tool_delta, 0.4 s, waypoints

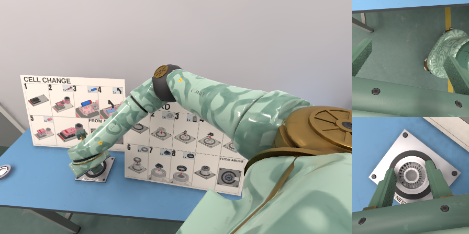R -312 549 313, -36 86 35, 70 0 72, 45. L -368 364 17, 11 90 42, 93 5 -36, 110. Base. Head -48 44. Camera 585, 0 69 72, 100 0 0

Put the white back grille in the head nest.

R497500507500500500491 L500500500 B500500500 E501500
